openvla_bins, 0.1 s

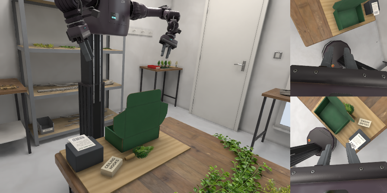R -226 -163 740, 25 86 44, 3 45 -89, 35. L 127 -264 1169, -27 95 -17, -88 -32 -36, 25. Base. Camera 517, 7 -96 -29

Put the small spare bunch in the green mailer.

128 128 128 128 128 128 80 128 128 128 128 128 128 59 146 128 129
